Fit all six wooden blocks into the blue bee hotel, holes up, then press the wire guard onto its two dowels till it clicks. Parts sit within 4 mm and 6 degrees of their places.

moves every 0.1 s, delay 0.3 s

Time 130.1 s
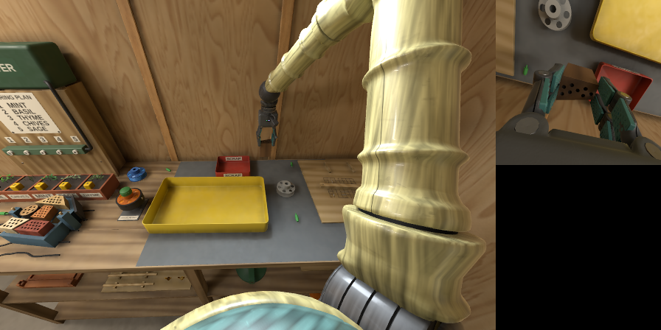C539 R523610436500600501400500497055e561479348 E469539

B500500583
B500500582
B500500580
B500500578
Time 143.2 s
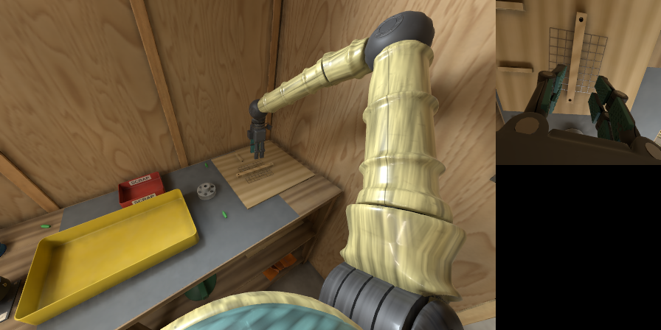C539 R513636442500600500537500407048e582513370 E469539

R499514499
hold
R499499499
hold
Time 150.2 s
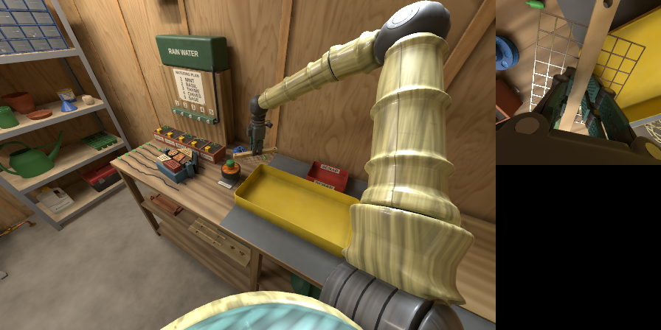C539 R512626437498600500527501404021e582505366 E469539

B500500547
B500500540
B500500533
R501499499 B500500526
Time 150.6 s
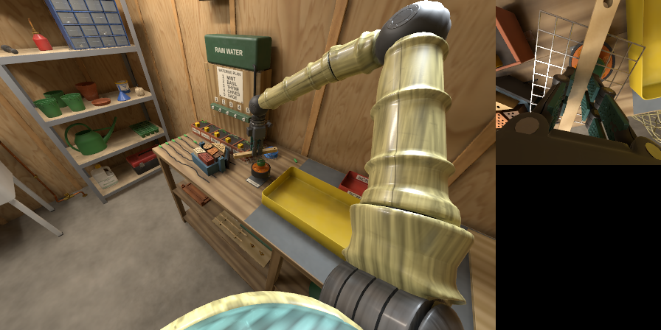C539 R512626437498600500527501404021e584505365 E469539

B500500519
B500500511
R501499500
hold
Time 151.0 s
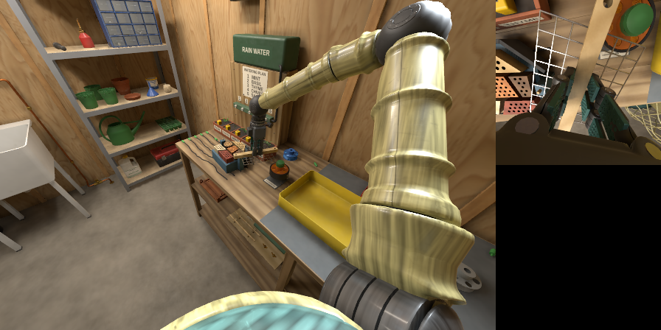C539 R513626437498600500527501404021e586505364 E469539

R501499499
hold
hold
R499499500500501500500
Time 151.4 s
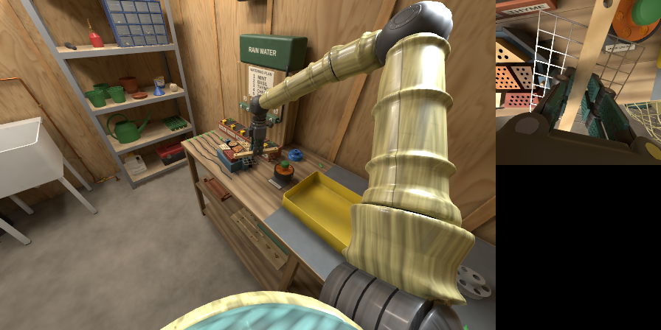C539 R513626437498600500527501404021e586505363 E469539

R496500503500504500500
R493500507500508500500
R489501512500513500500
R486501515500516500500
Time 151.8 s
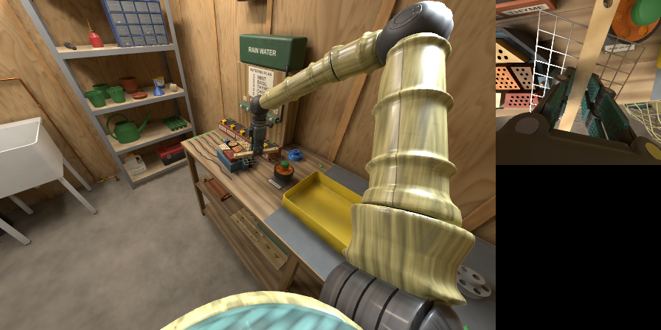C539 R513626437498600500526501403021e586505364 E469539

R484502517500518500500
R484502518500519500500
R484502518501519499500
R484501518501519499500
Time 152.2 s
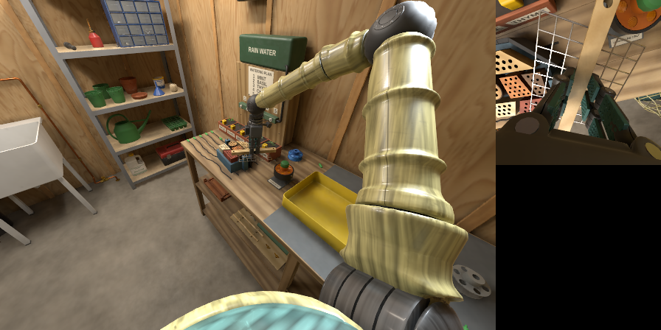C539 R508627443498600500506500400021e576505367 E469539

R484502517500519500500e476506508
R484501517500519500500e478507508
R485502518501519500500
R484502518501519500500
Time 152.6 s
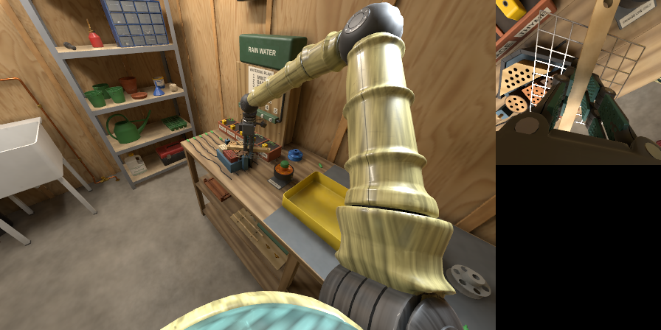C539 R502628450499600501480501402021e566506370 E469539

R484502518500519500500
R484501518500519500500
R484502518501519500500
R485502518501518500500
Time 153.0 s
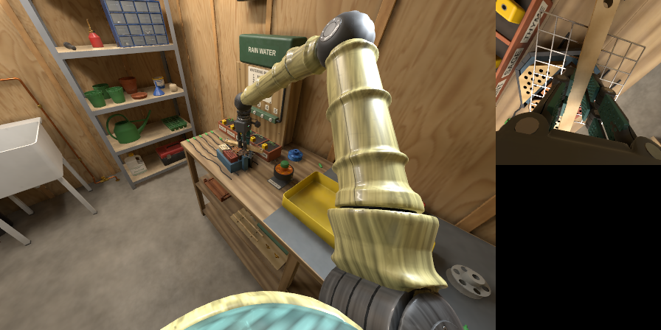C539 R495629458499600501453501412021e555509373 E469539

R484501517501518500500
R485502515501517500500
R489505512501513500500
R493507508500509501500
